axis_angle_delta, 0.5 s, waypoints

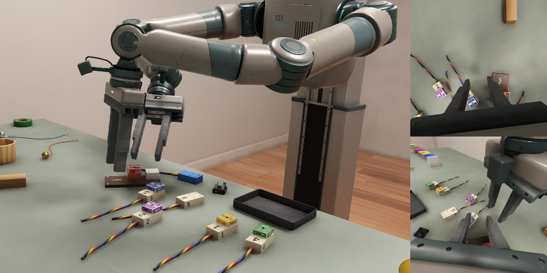R 730 78 89, 59 54 -60, 68 -73 1, 42. L 803 70 79, 11 -3 -99, -26 -97 0, 48. Camera 1268 854 376, -66 -71 -25, -74 67 5

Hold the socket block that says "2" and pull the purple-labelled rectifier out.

right position: 2.6 11.5 -1.9; rotation: 0.05 -0.07 -1.00 29.1
left position: 3.6 14.6 -2.1; rotation: -0.01 0.00 1.00 26.5
